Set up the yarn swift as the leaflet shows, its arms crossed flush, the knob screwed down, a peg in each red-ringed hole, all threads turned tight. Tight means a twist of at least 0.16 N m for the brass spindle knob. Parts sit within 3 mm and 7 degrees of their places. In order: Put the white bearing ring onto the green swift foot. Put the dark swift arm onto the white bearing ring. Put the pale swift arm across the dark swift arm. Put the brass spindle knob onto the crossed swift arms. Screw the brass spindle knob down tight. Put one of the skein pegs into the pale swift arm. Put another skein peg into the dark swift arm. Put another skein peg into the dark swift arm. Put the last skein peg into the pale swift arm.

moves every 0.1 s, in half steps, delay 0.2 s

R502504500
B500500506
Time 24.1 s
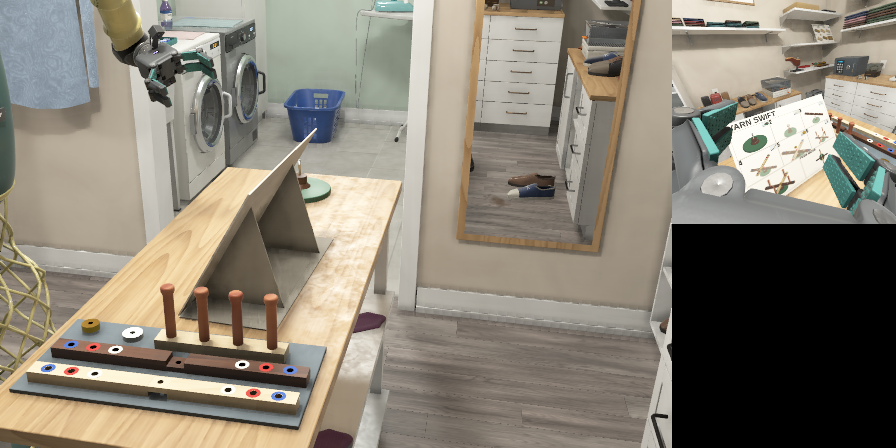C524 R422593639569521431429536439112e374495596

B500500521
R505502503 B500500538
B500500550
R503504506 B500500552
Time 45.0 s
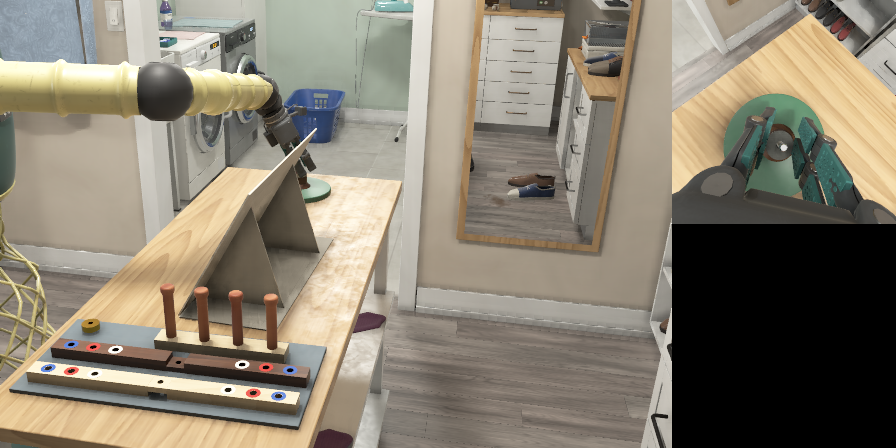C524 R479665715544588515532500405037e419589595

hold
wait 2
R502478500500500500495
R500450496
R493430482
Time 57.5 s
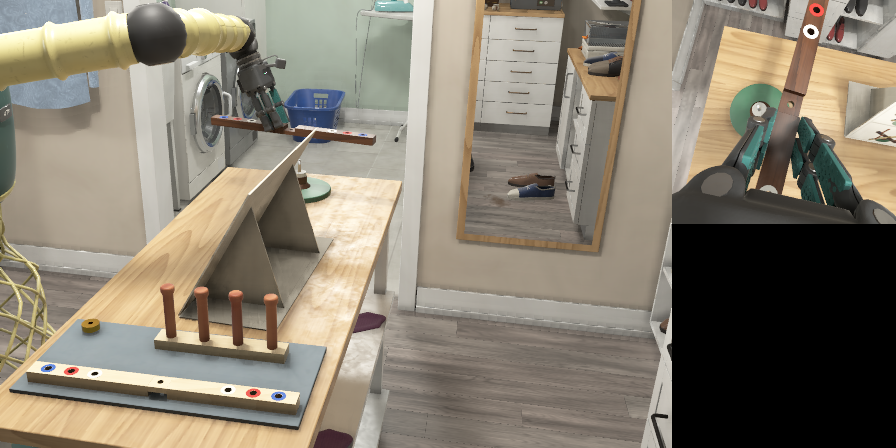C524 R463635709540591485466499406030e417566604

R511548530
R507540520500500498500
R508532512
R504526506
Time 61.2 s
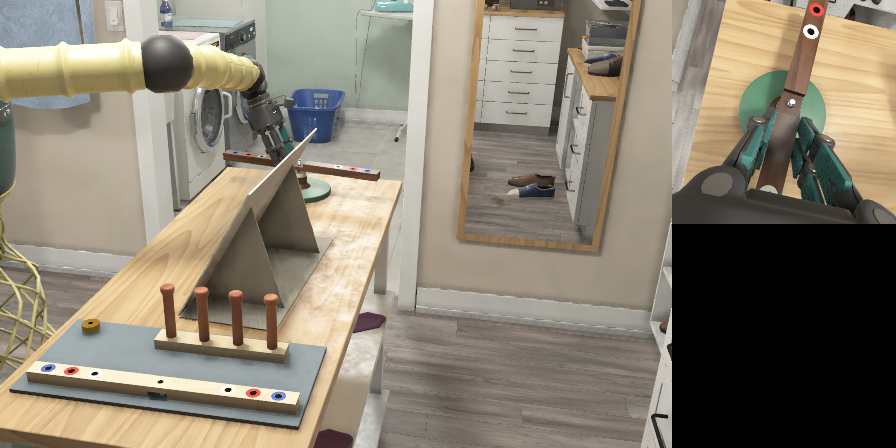C524 R467661718540590485464500407030e417581614

hold
R502506500500500502519
hold
hold
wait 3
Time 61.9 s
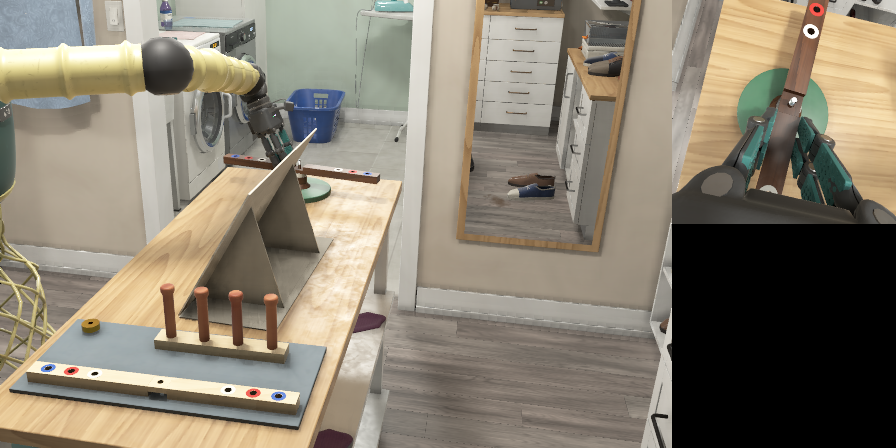C524 R467662718541590484464500407030e417581615

hold
hold
hold
hold
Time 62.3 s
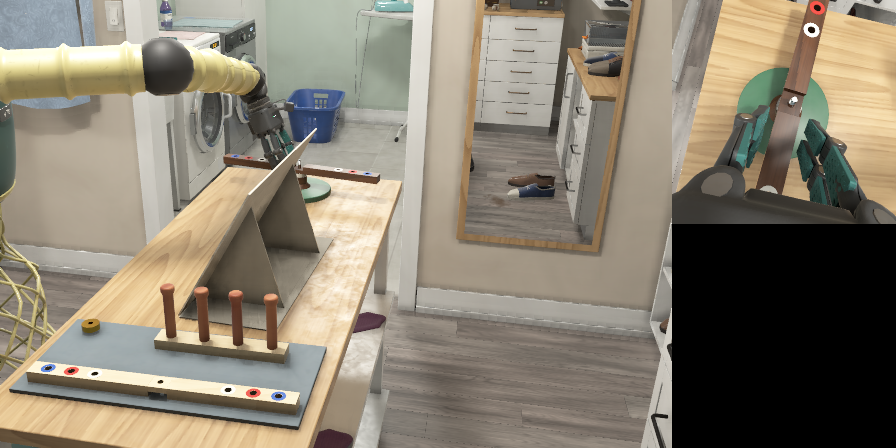C524 R466663718540590485464500407049e417581614

R502478500
R502450498
R498426486
R493418470e505448456
R486430440500500500500
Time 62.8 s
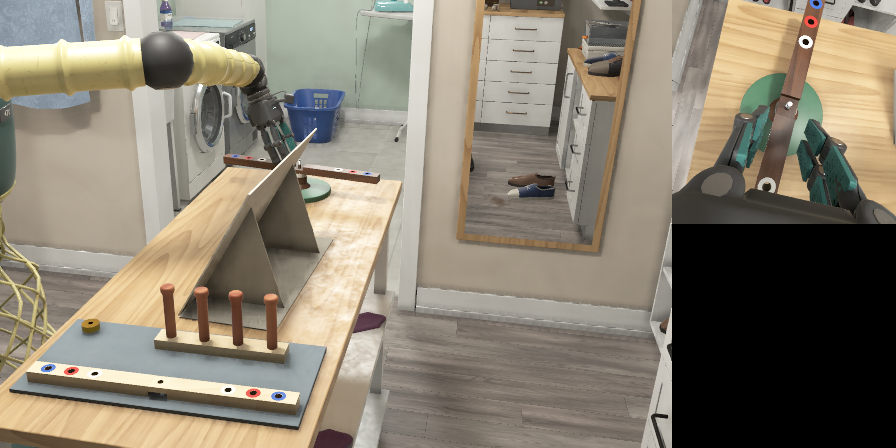C524 R466655717540590485464500407049e417578613

R481450417500498500500
R477466403
R473476399500498502500
R473484397
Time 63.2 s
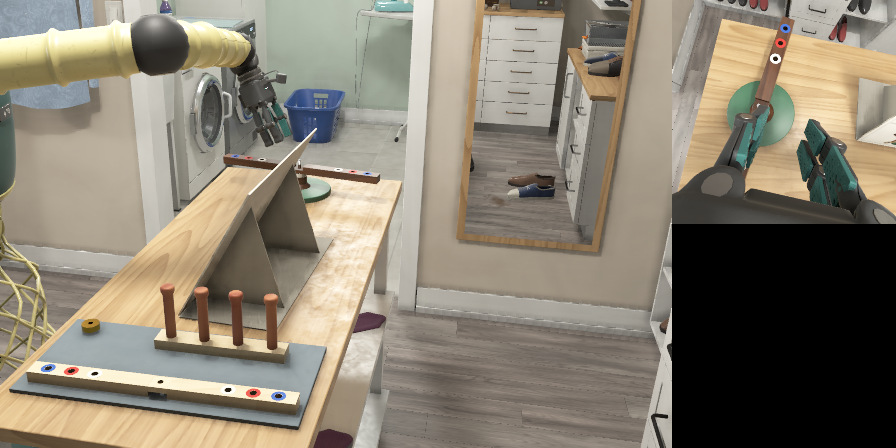C524 R462640703541590486466501406049e418568599

R473492395498498502500
R473498393e487484392
R473500393
R473504395500500502500
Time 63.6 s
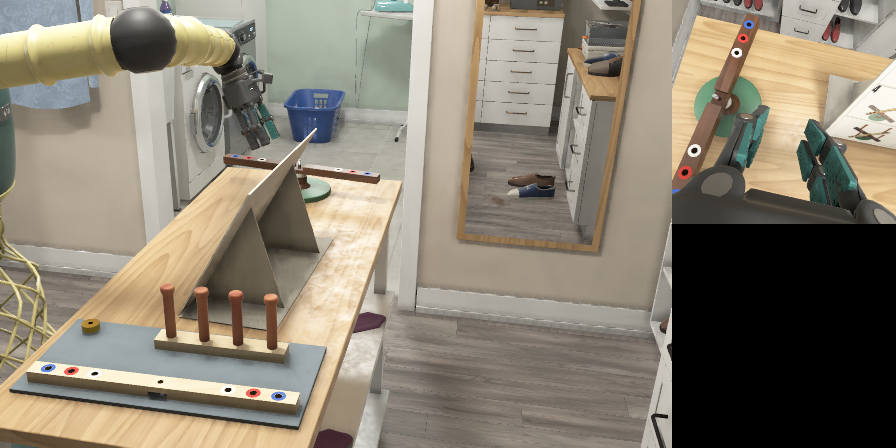C524 R454636678542590486468501405049e416561570

R473508395500498502500
R473510395
R473510395e465496397
R473514395498498502500e461502397
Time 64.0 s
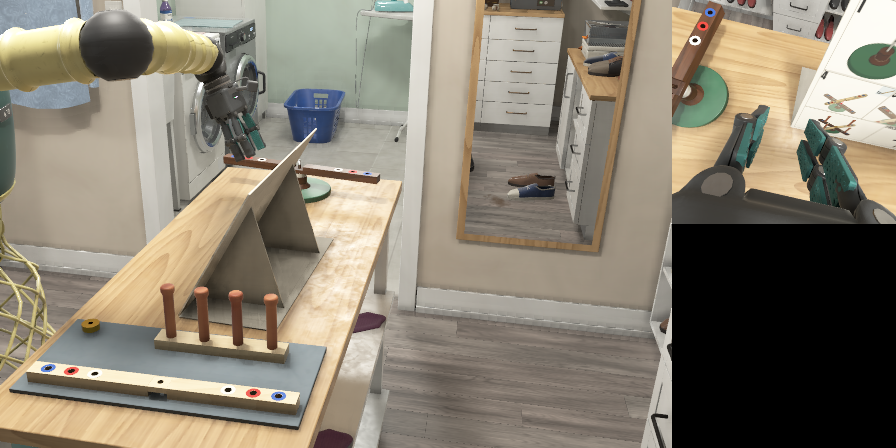C524 R448636655542590487469501405049e411560547

R473516395e455502397
R473516395e449500398
R473516397498498502500e443500396
R473518399e439506398
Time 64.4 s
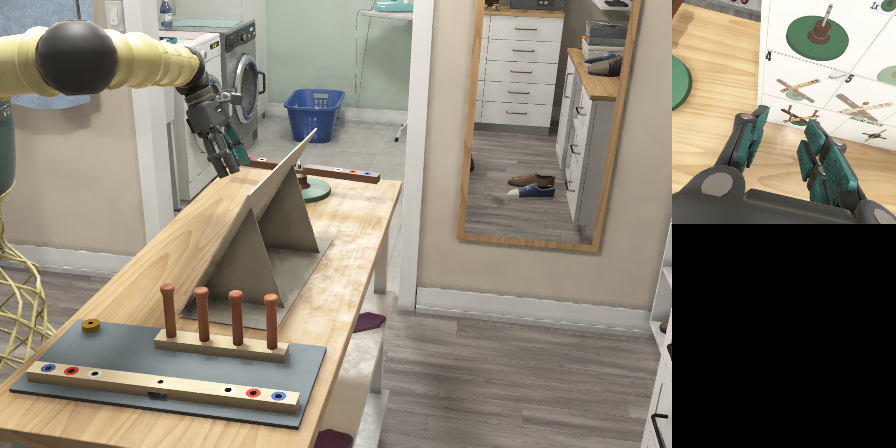C524 R442638635542590487470501405049e404561530

R473520399498498502500
R475520399
R475520399500498500500
R473520401
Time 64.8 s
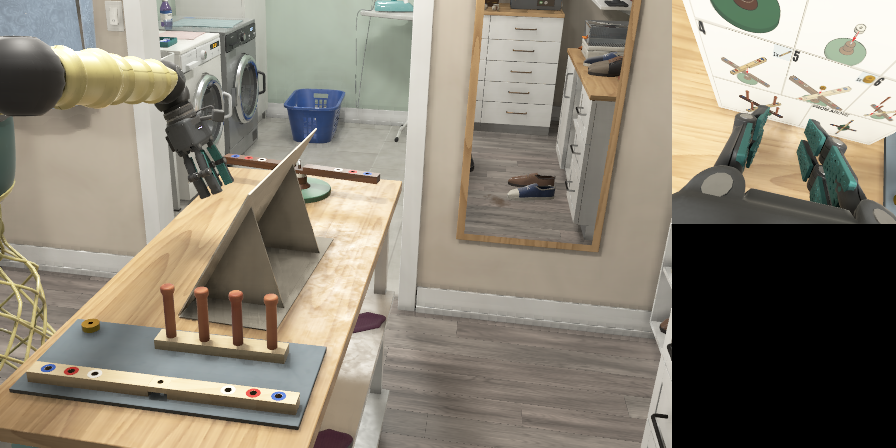C524 R434642609541590488472500404049e386563503

R473518399e405522407
R475518399498498500500
R475520399
R475520399498498502500
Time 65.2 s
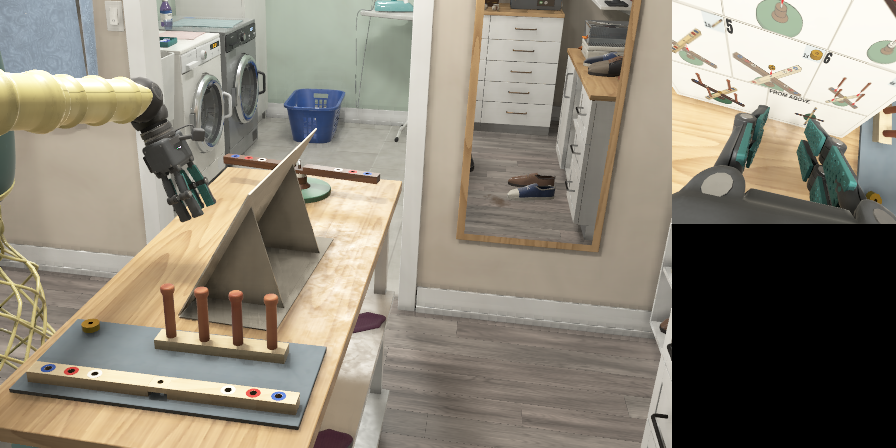C524 R428645589542590489473501404049e372566488

R475518399
R477518399500498500500
R479518399500498500500
R477518397
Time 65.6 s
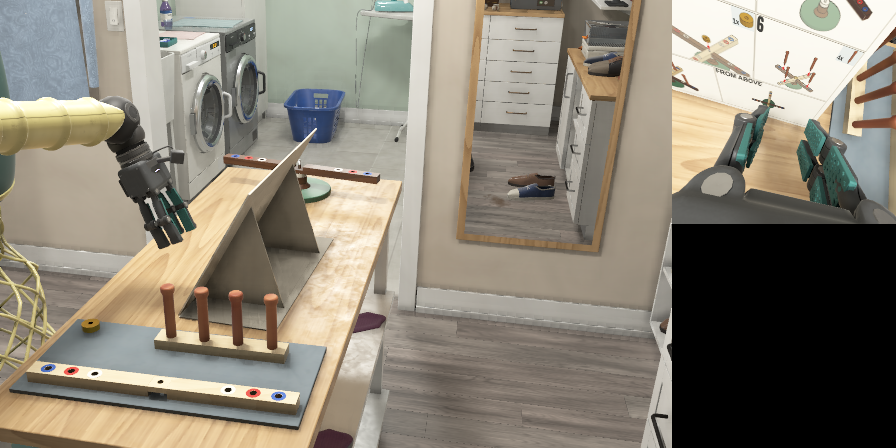C524 R421649564542590490475501403049e342573469

R479516397498498500500
R481516397
R483514397
R485514395
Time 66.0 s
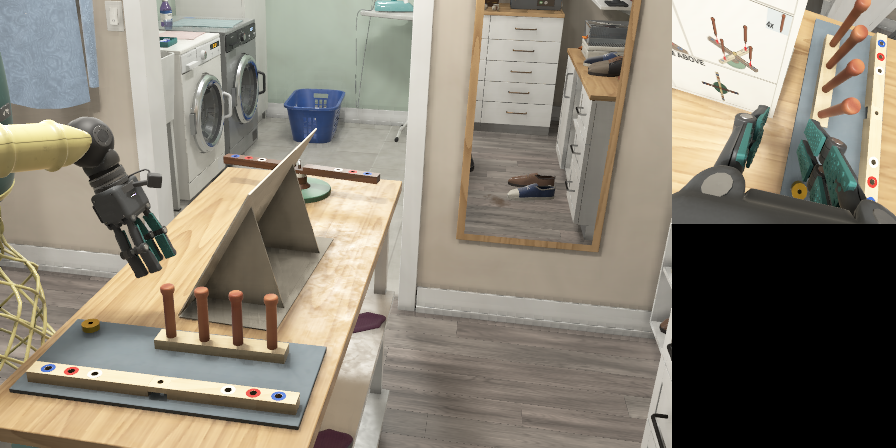C524 R417652544542590490477500403049e322578461

R489512396498498500500
R493512396
R497512396500498500500
R499516398
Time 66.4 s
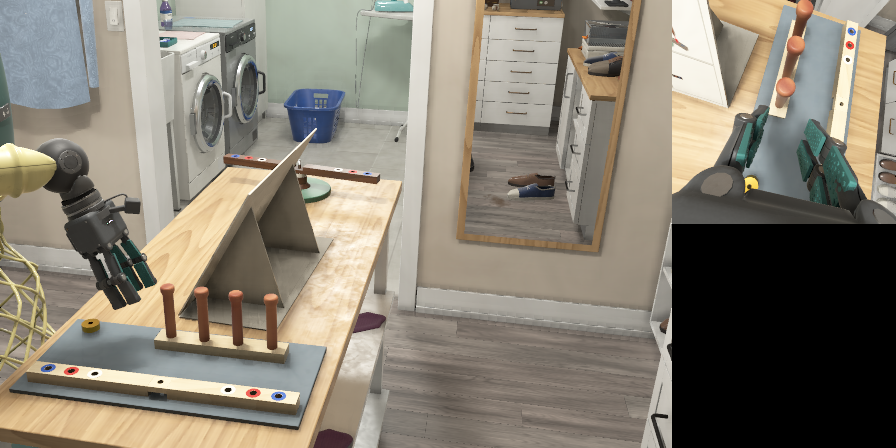C524 R413655520542590491478500402049e297585457

R503522406498498500500e430516502
R508530426
R512534448498498500500
R513530470
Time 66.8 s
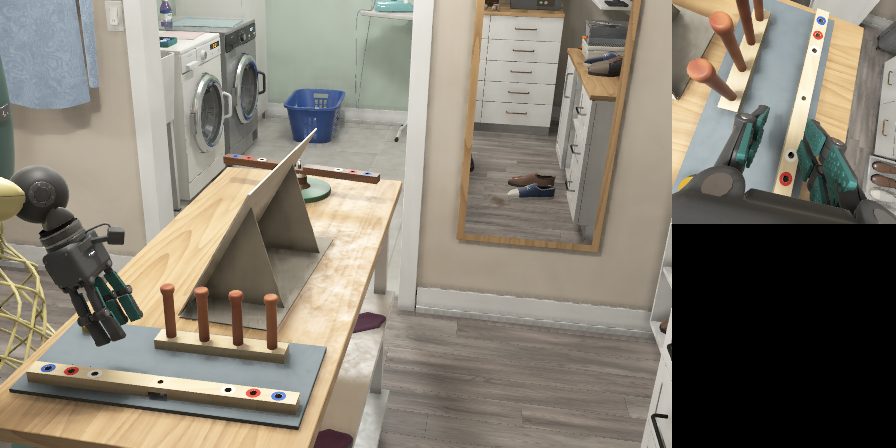C524 R413659497542590492480500402049e281590458

R510524486
R508516496
R506510500500500500500
R504506502
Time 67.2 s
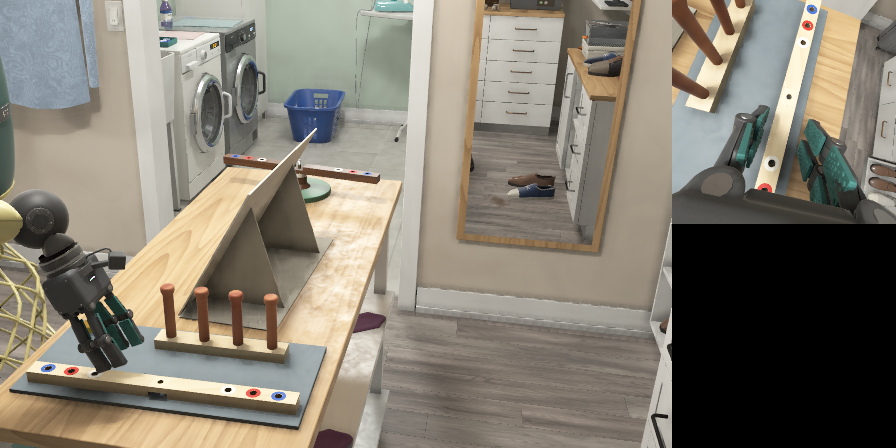C524 R414664492542590492480500402049e281590458

hold
hold
hold
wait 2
R504502504
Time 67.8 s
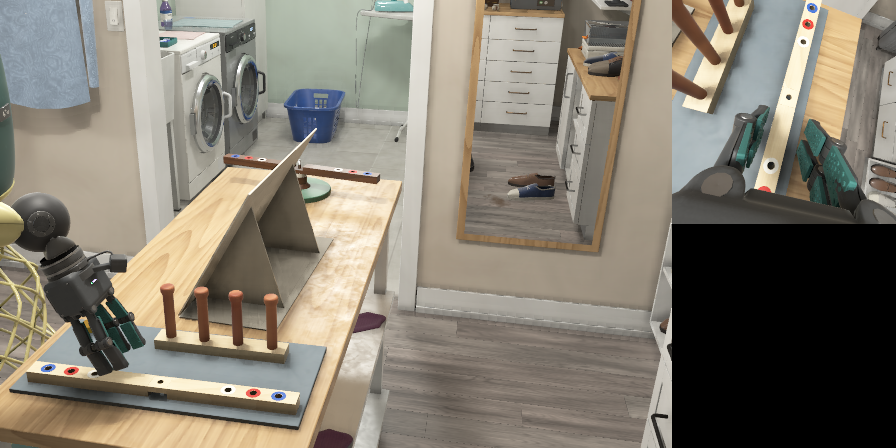C524 R415665492543590492480500402049e282590457

hold
hold
hold
R510516502
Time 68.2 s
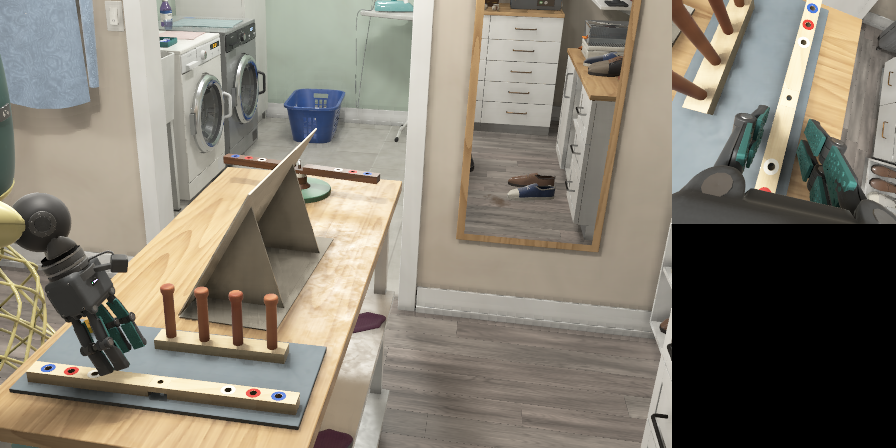C524 R415665492543590492480500402049e282590457

R518532503
R522542503
R520542501
R514534498
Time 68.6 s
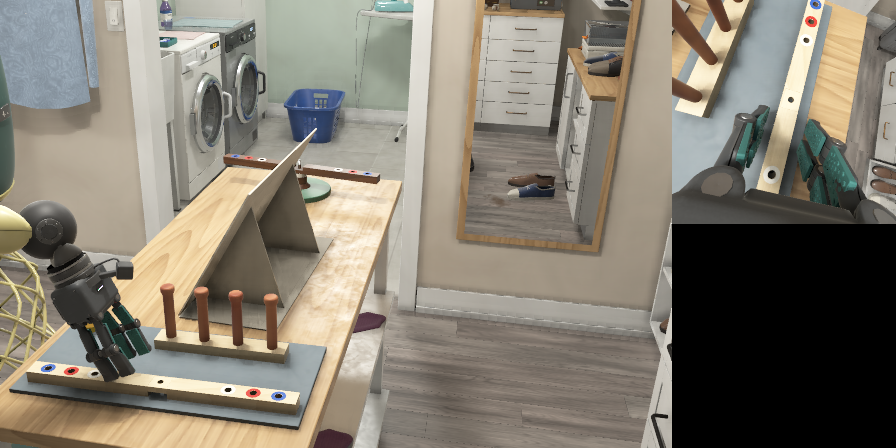C524 R418670492542590492480500402049e287589457

R510522498
R506512502
hold
hold
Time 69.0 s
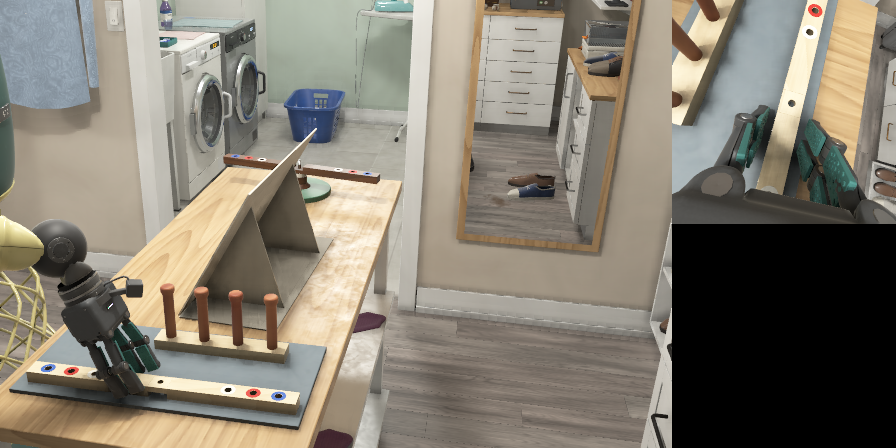C524 R420676492542590492480500402049e290588457

hold
R502502502500498502460
R502502500500498502460
R504502500500500500460
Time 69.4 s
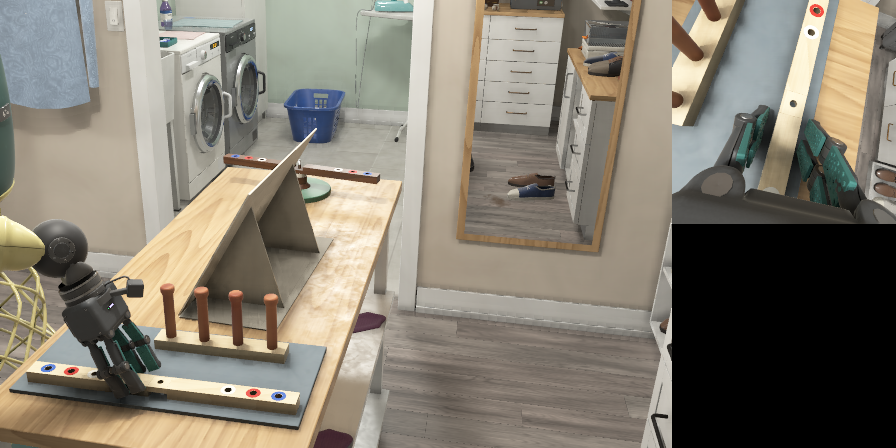C524 R420676492542590492481500402043e291588457

R504504502500500500490
R502502502500500500490
R502502502498500500490
hold
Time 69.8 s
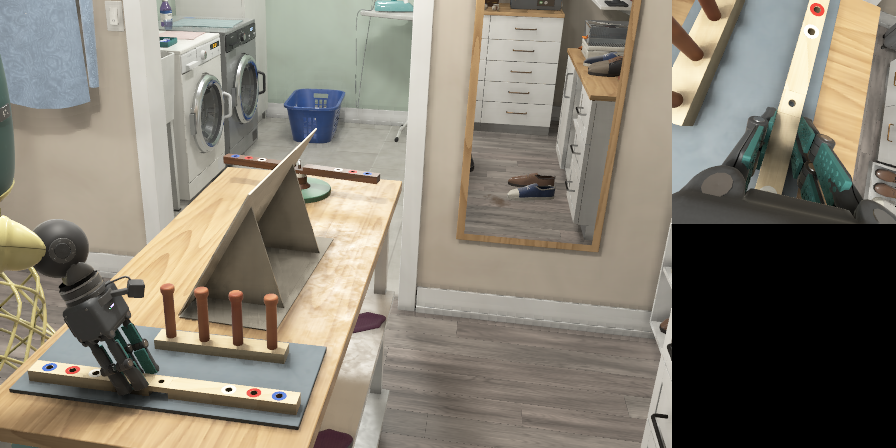C524 R420675492542590492481500402030e291588457

hold
hold
hold
R498476504
R494448504
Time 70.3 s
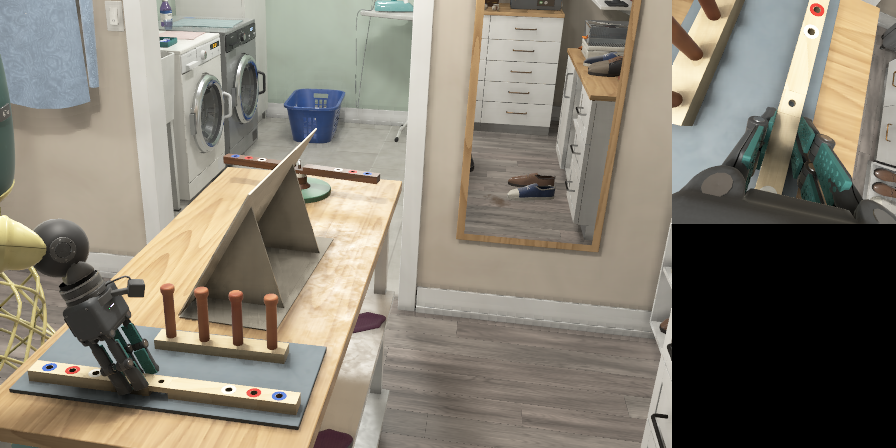C524 R420675492542590492481500402030e291588457

R490420508
R490404514
R495396524
R499396530500500500500
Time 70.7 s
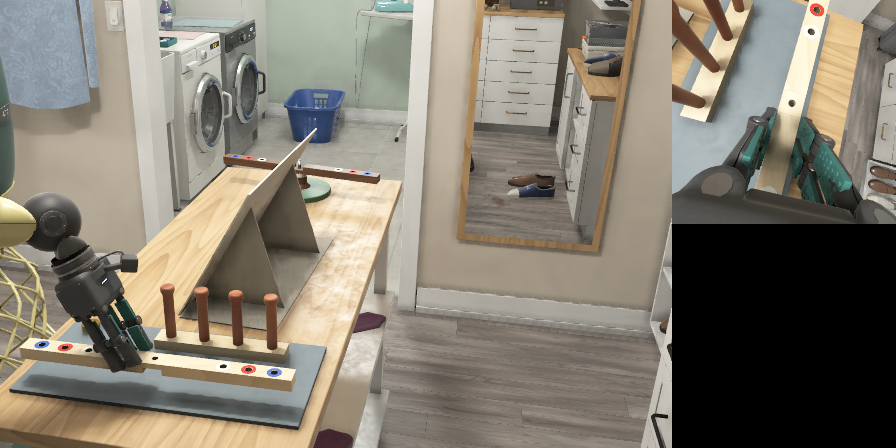C524 R418662493542590492481500402030e286589457

R503400540500498500500
R508402548500492500500
R512406556500486500500
R516412563500482500500
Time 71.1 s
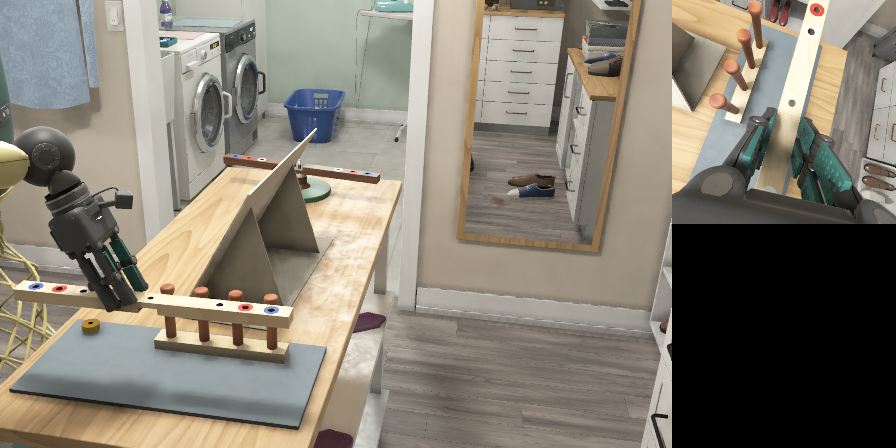C524 R418639500542590492483500402030e285589457

R520416569500482500500
R522420573500482500500
R523422581500482500500
R525428585500482500500
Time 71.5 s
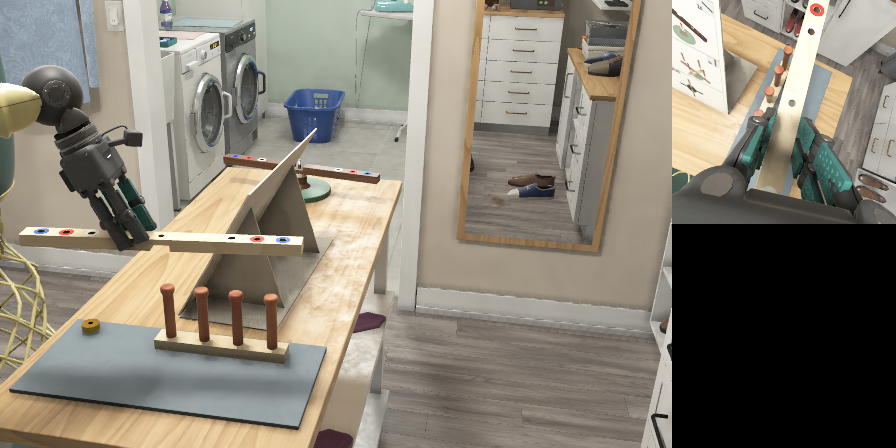C524 R421620513543590498495500400030e293585457

R527436589500482500500
R527444593500482498500
R529452597502482498500e558470514
R529460599502482500500
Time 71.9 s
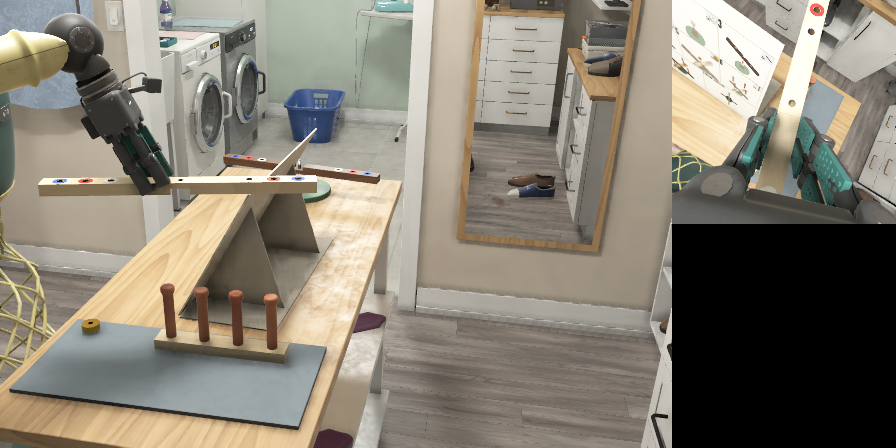C524 R426605532542591503509499400030e308575459

R531470601500480500500
R531476603500480498500
R529488607502480500500
R529496609502480500500e567474530
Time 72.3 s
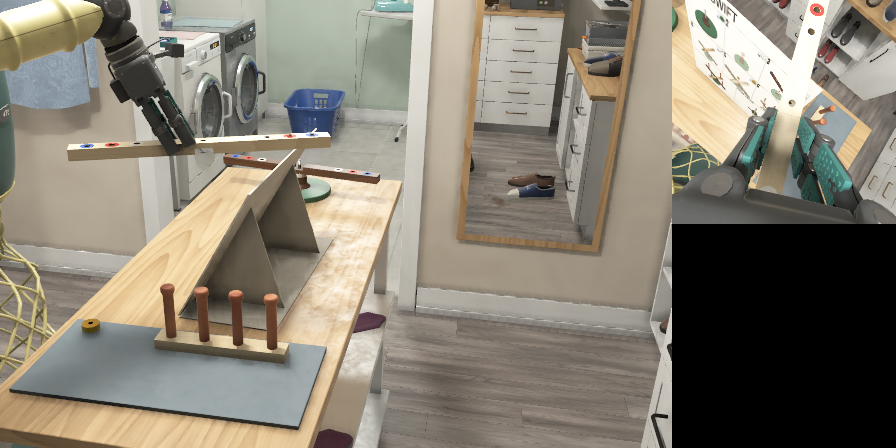C524 R433596556542590510525499403030e330563465

R529504609500480498500
R531510607500482498500
R529516605502482500500
R529522607502482500500
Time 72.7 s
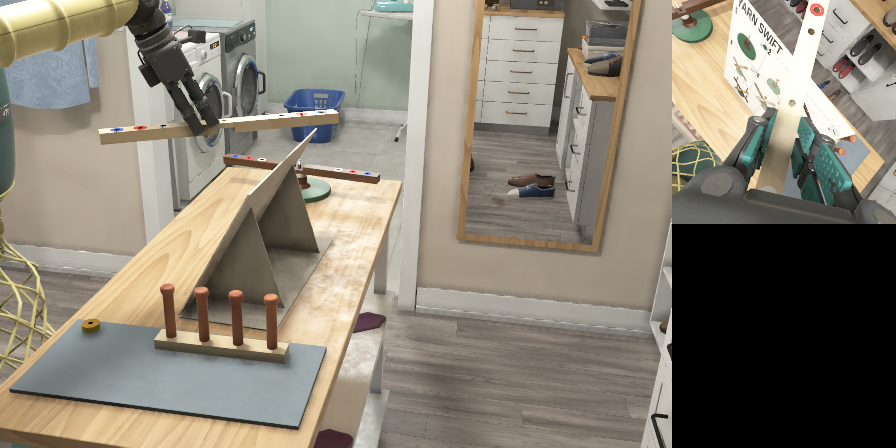C524 R438595576540590515537499407030e344558472

R529526605500482498500e567490546
R529530603500482498500
R529532603502482500500
R529534603502484500500
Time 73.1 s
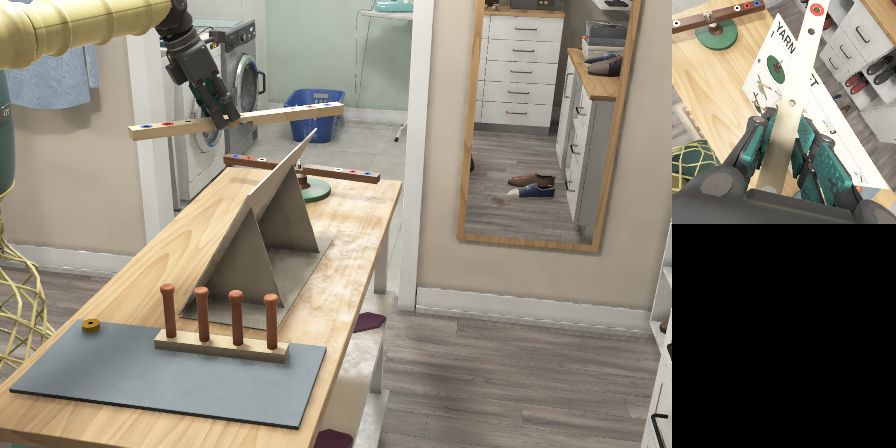C524 R445599599537591521549499413030e362553484

R527534603502484498500e562502558
R527538603500482498500e562510560
R527540601500482498500
R529542599502484498500
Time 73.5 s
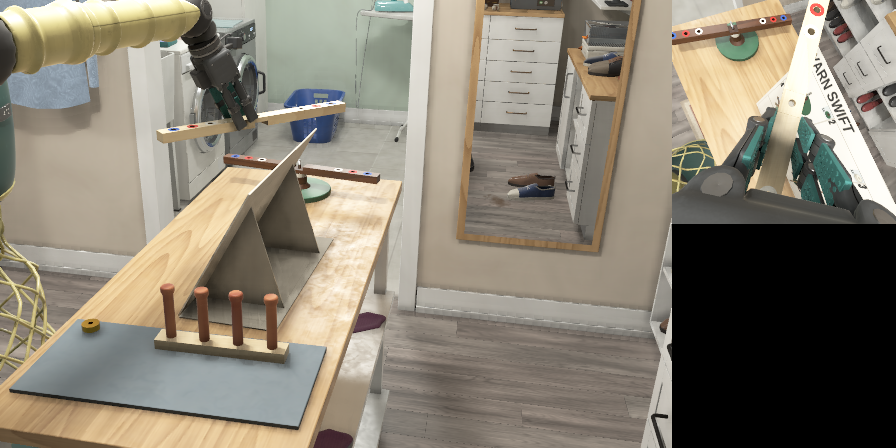C524 R451607625533591526562500421030e383552502

R529544599502484498500
R527548599500482500500
R527548597500482500500
R527550597502484498500e546528570
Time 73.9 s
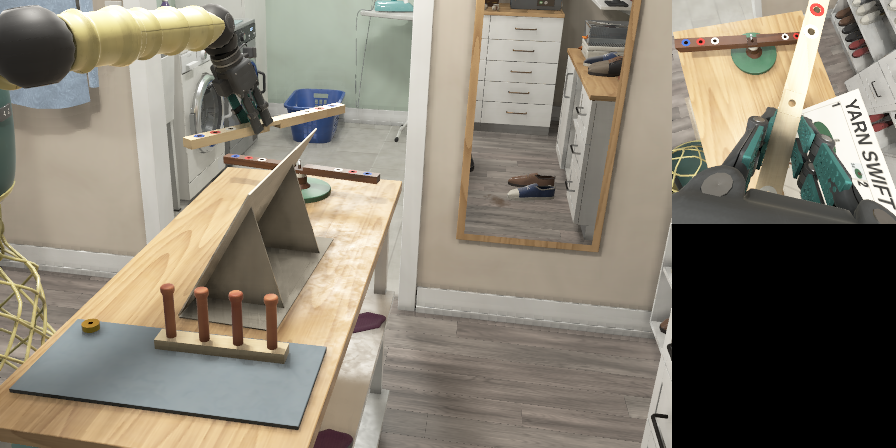C524 R456615644530591530570500429030e393554515

R527552595502484498500
R527556593502482498500
R527556593500482498500
R527556593500484498500
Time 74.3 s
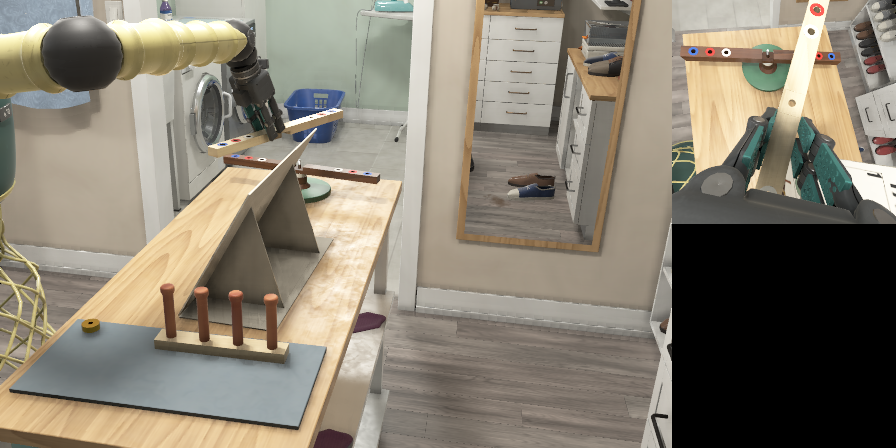C524 R462627667525590534580500441030e407561537

R527556593502484500500
R525556591502484500500e528542579
R523554583500484498500
R524550573500486498500
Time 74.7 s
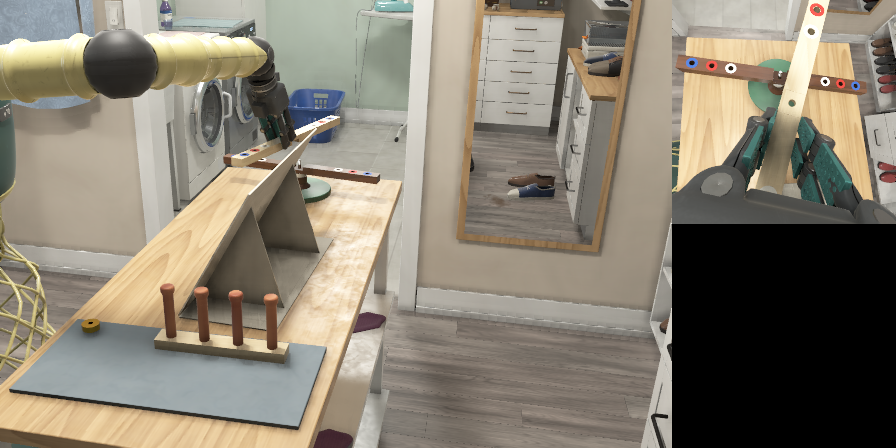C524 R467637685520591537587501450030e413567551

R520544559502488498500
R515542544502490498500
R511536526502492498500
R507532516500494498500
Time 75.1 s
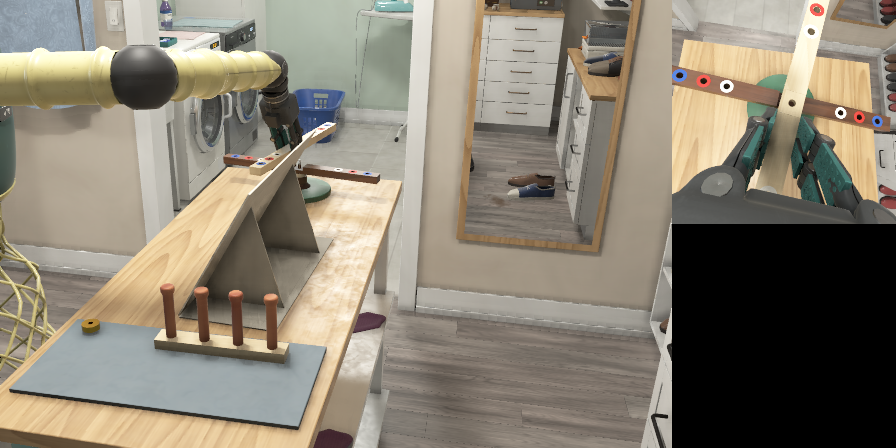C524 R471647700517591539592500460030e418576567

R508526506
R504522502500498500500
R502514500
R502510500502498500500
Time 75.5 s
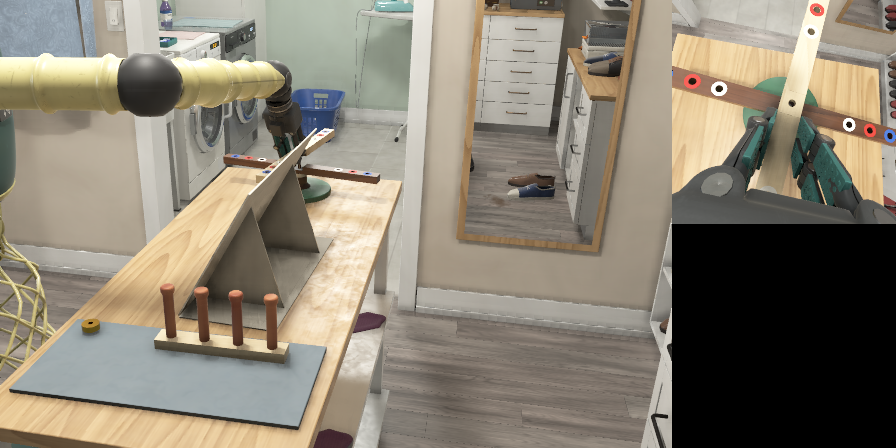C524 R472653704516590540593500463030e419581572

hold
hold
hold
hold
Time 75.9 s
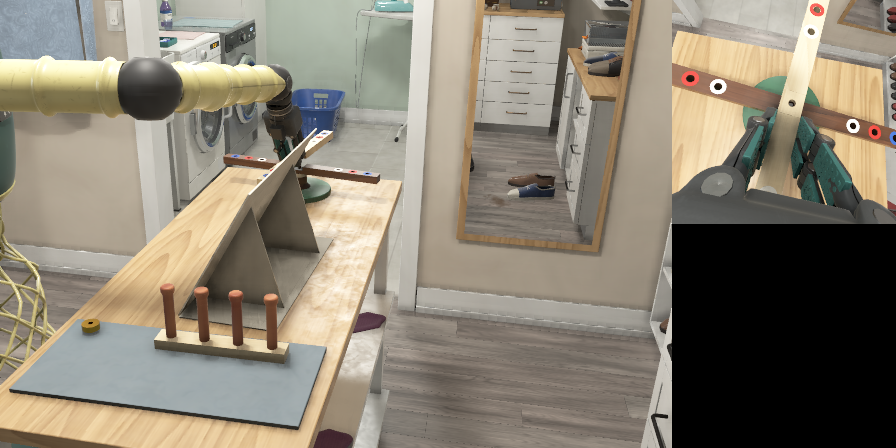C524 R472654704515590540593500464030e419582572

hold
hold
R502502498
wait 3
R504508502
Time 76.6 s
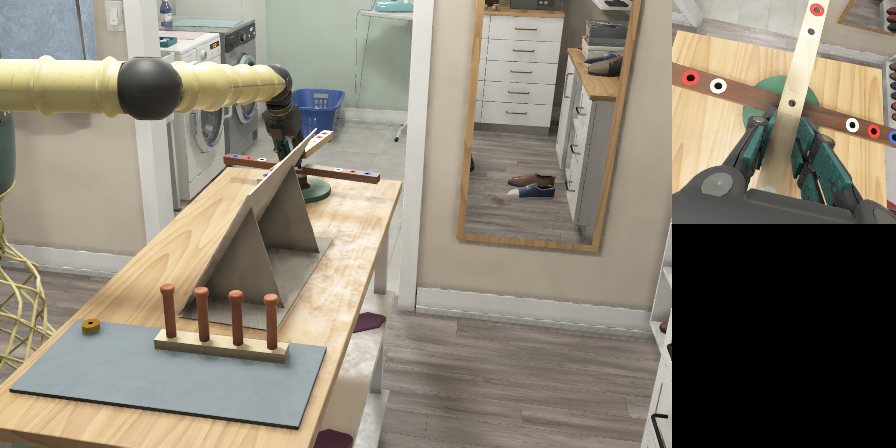C524 R472654703515590540593500464030e419582572

R506512504500498500500
R504512502
R502510500
R502510500
R502510502
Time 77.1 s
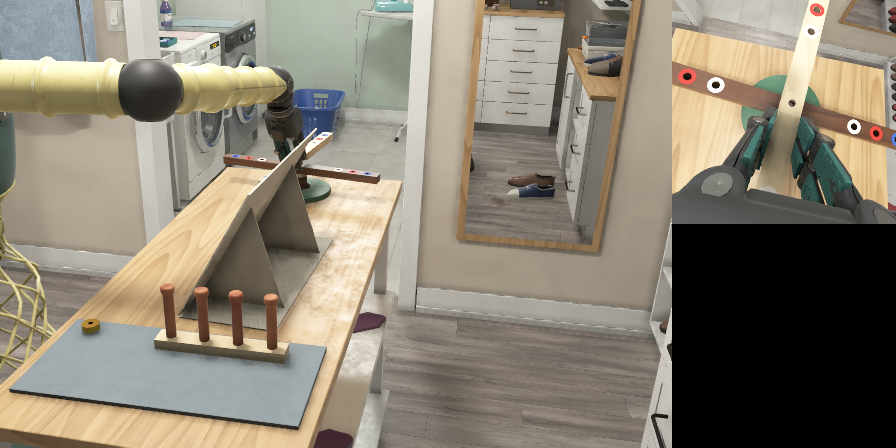C524 R473656704515590540594500465030e419583573

R502510502
R502510500
R502508500
hold
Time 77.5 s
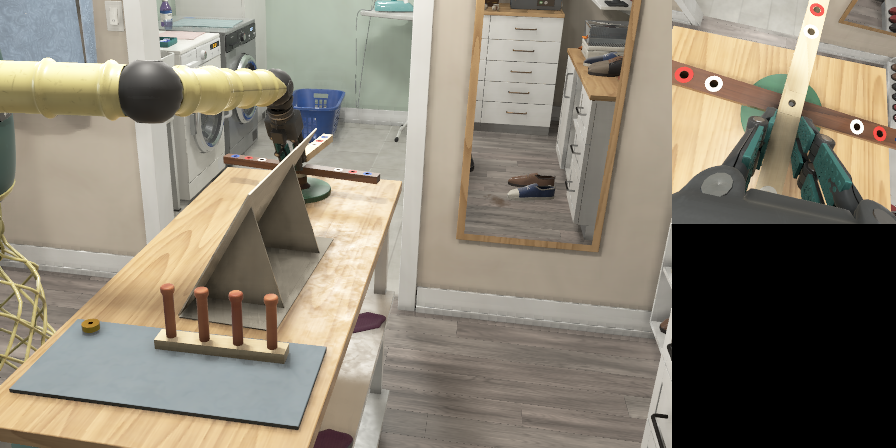C524 R473657704515590540594500465030e419583573

hold
hold
R502506500
R504510502
R504514502
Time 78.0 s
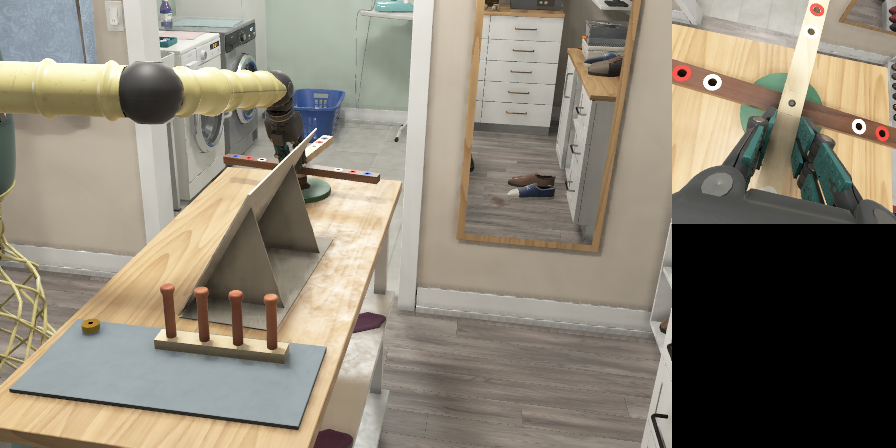C524 R473658704515590540594500465030e419584573

R502514500
R502514500
R502512500
hold
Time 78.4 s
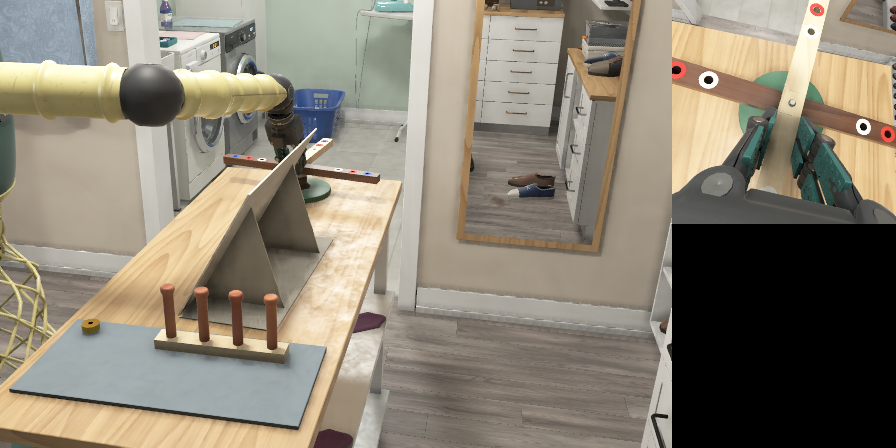C524 R473661704515590540594500465030e419585573

hold
hold
R502510500
R502516500
R504514500
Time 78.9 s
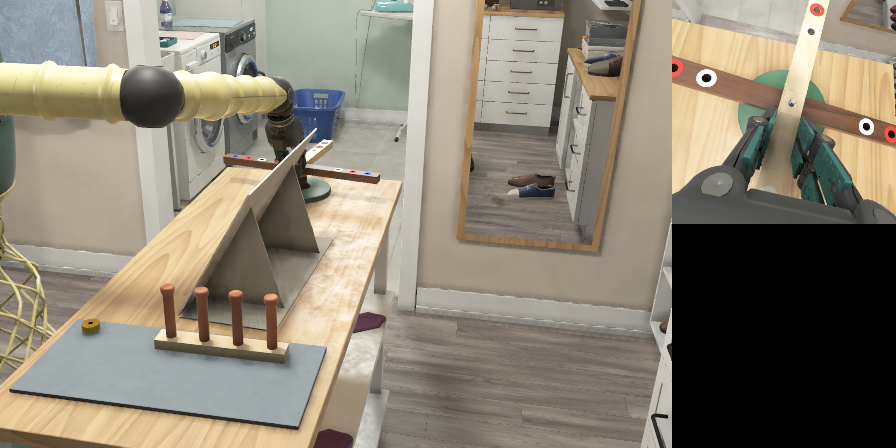C524 R473661704515590540594500465030e419586573

hold
hold
R502508500498500500519
hold
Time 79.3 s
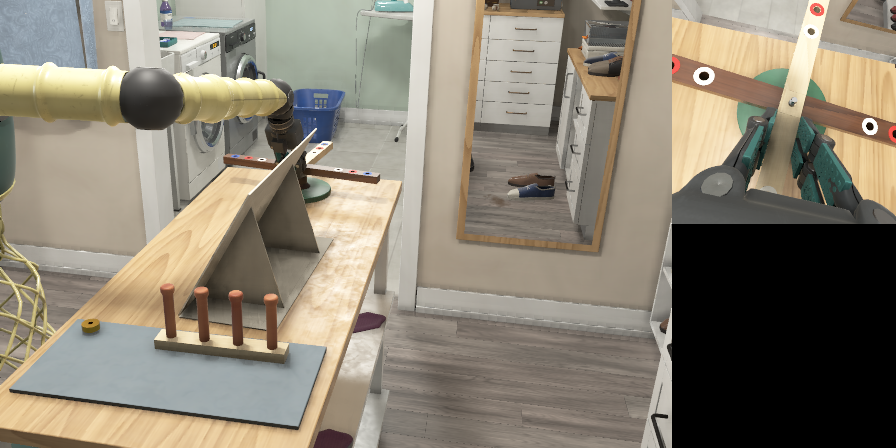C524 R473663704515590541594500465030e419587573

hold
hold
hold
hold
